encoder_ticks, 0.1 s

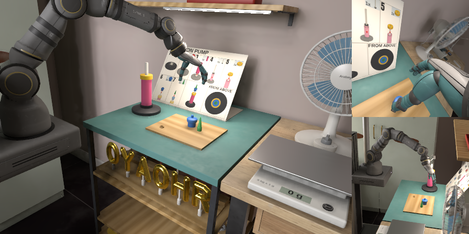R joints 25 29 -1 79 -23 39 55, 563 -273 1063, 14 9 -99, 44 -90 -1, 78, tips 13 -6 104, 18 85 105, 4 85 105. Torso joints 581. Base. Camera -267 -778 1300, 76 53 -38, 58 -81 5
2328,2382,2033,2947,1786,2497,2674,78,13,-6,104,18,85,105,4,85,105,581,0,0,2048

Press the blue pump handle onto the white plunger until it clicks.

2490,2392,2138,2995,1894,2379,2440,78,13,-6,104,18,85,106,3,85,105,581,0,0,2048
